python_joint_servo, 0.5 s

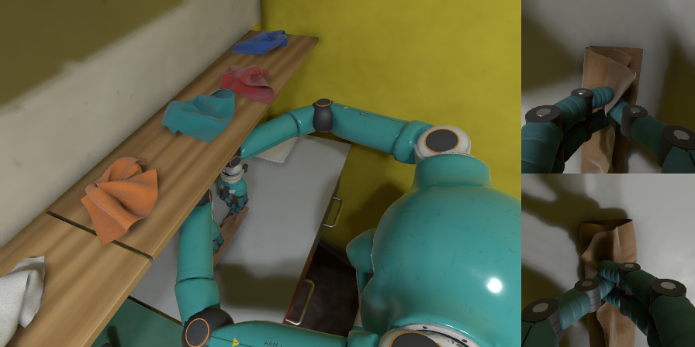R joints 90 44 -68 82 80 -86 -123, 562 -111 879, 8 1 -100, -100 0 -8, 0, tips 0 -3 145, 12 -1 146, -12 0 146. L joints 87 31 -57 76 -111 95 59, 561 49 881, 8 0 -100, 100 0 8, 0, tips 0 9 146, 12 -3 147, -12 -4 147. Torso joints 452. Base. Camera 173 393 1659, 34 -61 -71, -91 -42 -7
right.servo_j([1.574, 0.761, -1.187, 1.436, 1.396, -1.502, -2.142])
right.gripper.move(0.000)
right.move_thumb(0.000, -0.003, 0.145)
right.move_index(0.012, -0.001, 0.146)
right.move_middle(-0.012, 0.000, 0.146)
left.servo_j([1.516, 0.545, -0.999, 1.333, -1.930, 1.654, 1.028])
left.gripper.move(0.000)
left.move_thumb(0.000, 0.009, 0.146)
left.move_index(0.012, -0.003, 0.147)
left.move_middle(-0.012, -0.004, 0.147)
torso.move(0.452)
base.move(0.000, 0.000, 0.000)

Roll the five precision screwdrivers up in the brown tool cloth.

right.servo_j([1.573, 0.718, -1.191, 1.323, 1.368, -1.460, -2.212])
right.move_thumb(0.000, 0.001, 0.143)
right.move_index(0.012, -0.004, 0.145)
right.move_middle(-0.012, -0.005, 0.145)
left.servo_j([1.535, 0.507, -1.013, 1.203, -1.953, 1.599, 0.950])
left.move_thumb(0.000, 0.000, 0.142)
left.move_index(0.012, 0.003, 0.144)
left.move_middle(-0.012, 0.003, 0.144)
